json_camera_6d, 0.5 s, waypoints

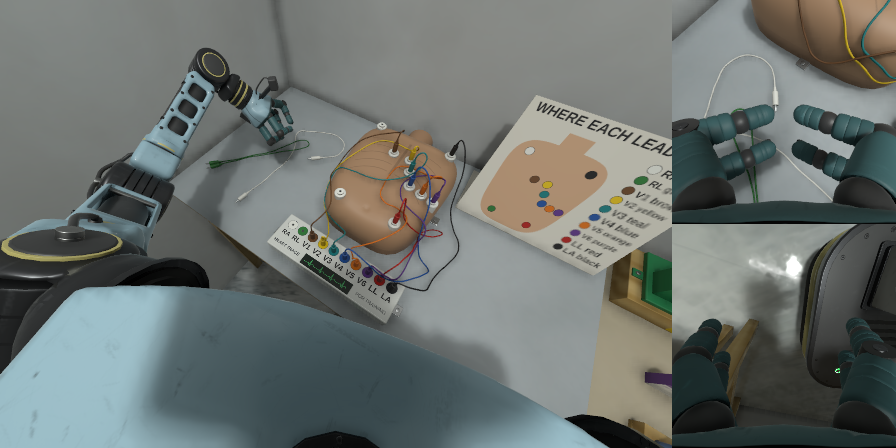R 240 664 701, -2 51 86, -96 -25 13, 112, tips 19 -66 131, 19 66 131, -19 66 131, -19 -66 131. L -128 -255 648, 66 33 68, 6 88 -48, 14, tips 19 15 109, 19 -15 109, -19 -15 109, -19 15 109. Base. Head 20 62. Camera 1359, 0 -47 -88
{"right": {"position": [0.240, 0.664, 0.701], "rotation": [-0.282, 0.824, -0.492, -0.959, -0.250, 0.131], "gripper": 0.112, "thumb": [0.019, -0.066, 0.131], "index": [0.019, 0.066, 0.131], "middle": [-0.019, 0.066, 0.131], "ring": [-0.019, -0.066, 0.131]}, "left": {"position": [-0.128, -0.255, 0.648], "rotation": [0.750, -0.353, -0.560, 0.057, 0.877, -0.477], "gripper": 0.014, "thumb": [0.019, 0.015, 0.109], "index": [0.019, -0.015, 0.109], "middle": [-0.019, -0.015, 0.109], "ring": [-0.019, 0.015, 0.109]}, "base": [0.000, 0.000, 0.000], "head": [0.341, 1.082]}

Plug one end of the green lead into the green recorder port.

{"right": {"position": [0.240, 0.664, 0.701], "rotation": [-0.281, 0.823, -0.494, -0.959, -0.251, 0.128], "gripper": 0.112, "thumb": [0.019, -0.066, 0.131], "index": [0.019, 0.066, 0.131], "middle": [-0.019, 0.066, 0.131], "ring": [-0.019, -0.066, 0.131]}, "left": {"position": [-0.156, -0.268, 0.748], "rotation": [0.980, -0.177, -0.091, 0.114, 0.875, -0.471], "gripper": 0.014, "thumb": [0.019, 0.015, 0.109], "index": [0.019, -0.016, 0.109], "middle": [-0.019, -0.015, 0.109], "ring": [-0.019, 0.015, 0.109]}, "base": [0.000, 0.000, 0.000], "head": [0.339, 1.082]}
